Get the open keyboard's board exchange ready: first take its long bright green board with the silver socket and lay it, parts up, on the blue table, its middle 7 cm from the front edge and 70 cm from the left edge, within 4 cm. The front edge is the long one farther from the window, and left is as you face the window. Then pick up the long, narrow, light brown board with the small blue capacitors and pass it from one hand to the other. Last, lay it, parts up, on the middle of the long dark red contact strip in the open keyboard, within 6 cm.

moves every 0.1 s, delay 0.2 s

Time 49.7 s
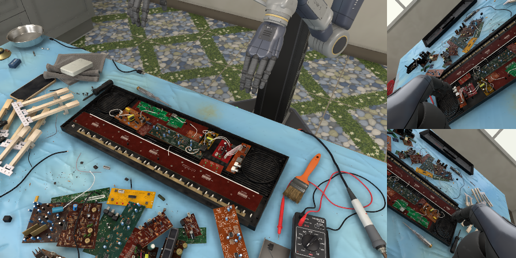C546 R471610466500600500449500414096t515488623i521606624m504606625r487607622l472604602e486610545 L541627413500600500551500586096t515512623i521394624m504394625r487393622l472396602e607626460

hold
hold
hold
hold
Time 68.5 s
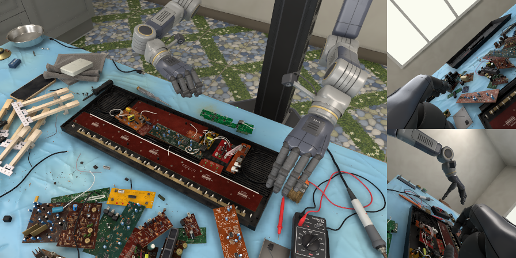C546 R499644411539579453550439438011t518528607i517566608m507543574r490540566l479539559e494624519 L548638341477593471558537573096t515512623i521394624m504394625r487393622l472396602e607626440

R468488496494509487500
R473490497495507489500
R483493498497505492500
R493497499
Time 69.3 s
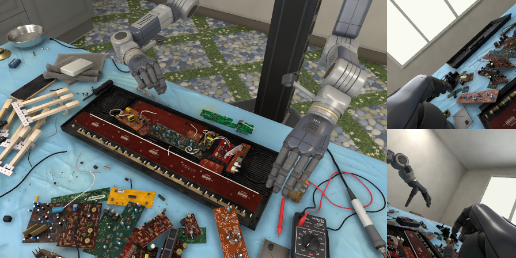C546 R480638408548562437521423440011t518528607i517566608m507543574r490540566l479539559e492622516 L548638341477593471558537573096t515512623i521394624m504394625r487393622l472396602e608626440

hold
R502500501
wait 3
Rt500500501i500501502
Rt500494508i499508510m499501510
Rt501481516i500522517m498511531
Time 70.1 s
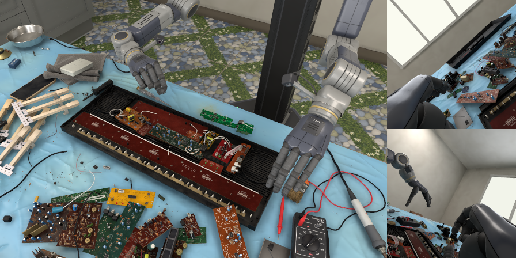C546 R480638408548562437521423440011t518528607i517566608m507543574r490540566l479539559e492622516 L548638341477593471558537573096t515512623i521394624m504394625r487393622l472396602e608626440

Rt500469516i504533514m499540547
Rt501469509i505530506m500553540
Rt498477501i506517500m502550520
Rt497489499i504506499m501529504
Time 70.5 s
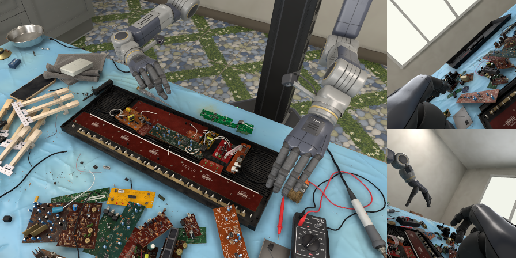C546 R481638408548562438521423440060t518505624i519595626m505565616r490540566l479539559e492622516 L548638341477593471558537573096t515512623i521394624m504394625r487393622l472396602e608626440

Rt497495499m501513499
hold
hold
Li501500500r500507501l500501500
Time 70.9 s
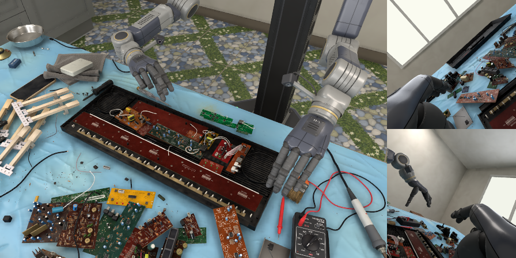C546 R480638408548562437521423440096t515488623i524606624m506605626r490540566l479539559e492622516 L548638341477593471558537573096t515512623i521394624m504394625r487393622l472396602e608626440

Li502500500m501500500r500533498l502518507
Lm502500500r502562474l505549500
Li502500500r502555453l507563475
Lr503532452l505545455
Ll503517458
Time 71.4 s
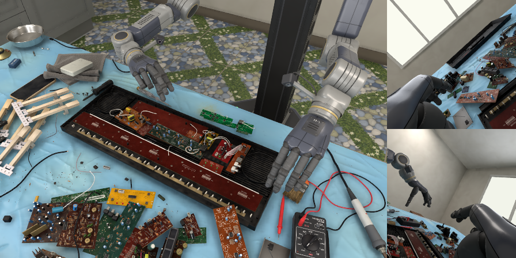C546 R480638408548562437521423440096t515488623i524605624m507606625r490540566l479539559e492622516 L548638341477593471558537573096t515512623i523395624m505394625r487429618l474416609e608626440

Lr500501490l500501479
Ll501500496
Lt520489500i497502500m498510500r500499496l500500499
Lt520483501
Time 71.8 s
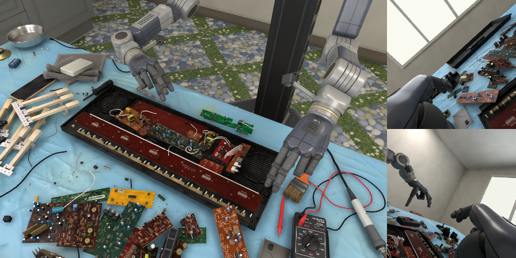C546 R480638408548562437521423440096t515488623i524605624m507606625r490540566l479539559e492622516 L548638341477593471558537573096t515512623i524395624m506394625r490461570l478462562e608626440

Lt517468502i498503500
Lt506462500i499505501
Lt504459494i500506501
Lt502459488i500506501
